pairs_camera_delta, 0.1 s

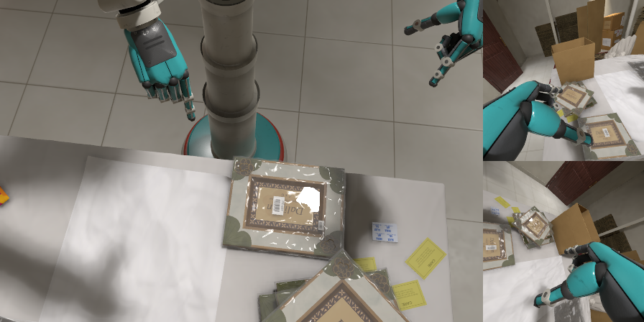R -75 -83 515, 1 40 92, 47 81 -36, 47, tips 10 -8 81, 10 69 82, 4 29 49, -7 26 44, -14 26 40. L 216 -127 529, -62 45 65, -23 -89 40, 47, tips 10 8 81, 10 -69 82, 4 -29 50, -7 -26 44, -14 -25 40. Camera 849, 0 -39 -92

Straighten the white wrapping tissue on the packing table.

R: position x=+0 y=+2 z=+3 grip=+1 thumb thumb_x=+0 thumb_y=+0 thumb_z=+0 index index_x=+0 index_y=+0 index_z=+0 middle middle_x=+0 middle_y=+0 middle_z=+0 ring ring_x=+1 ring_y=+0 ring_z=+0 little little_x=+0 little_y=-1 little_z=+1 | L: position x=+0 y=+2 z=+3 grip=+1 thumb thumb_x=+0 thumb_y=+0 thumb_z=+0 index index_x=+0 index_y=+0 index_z=+0 middle middle_x=+0 middle_y=+0 middle_z=+0 ring ring_x=+0 ring_y=+0 ring_z=+0 little little_x=+0 little_y=+0 little_z=+0
